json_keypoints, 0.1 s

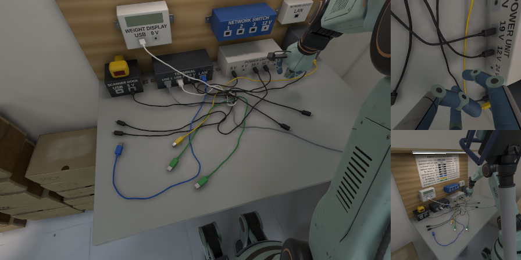R 499 -259 917, 31 -11 -95, 69 -65 30, 31, tips 0 29 103, 19 10 147, -18 10 147. Base. Head -15 56. Camera 55 192 1371, 54 -14 -83, -26 -97 0
{"arm": {"points": [462.2, -246.2, 1030.6, 481.2, -242.6, 909.4, 516.7, -276.1, 924.9], "thumb": [0.0, 28.7, 102.6], "index": [18.6, 10.4, 146.8], "middle": [-18.3, 10.1, 146.7]}, "base": [0.0, 0.0, 0.000], "head": [-0.259, 0.976]}

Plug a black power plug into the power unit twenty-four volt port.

{"arm": {"points": [453.4, -243.6, 1034.8, 464.1, -242.2, 912.6, 490.7, -283.7, 925.1], "thumb": [0.0, 28.6, 102.0], "index": [19.0, 10.3, 146.0], "middle": [-18.5, 9.7, 146.6]}, "base": [0.2, 0.0, 0.000]}
